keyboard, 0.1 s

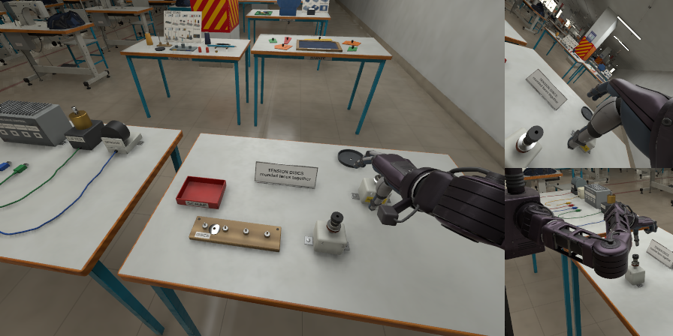R 232 333 321, -4 92 40, -7 -40 91, 78, tips 13 -7 104, 20 83 106, 5 85 105, -9 34 56, -18 33 50. Base. Camera 545, 0 67 74, 100 0 0

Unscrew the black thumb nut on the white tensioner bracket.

> a6 f5 s1 k3 e1 x21 thumb 0 5 0 index 0 -2 0 middle 0 -5 0
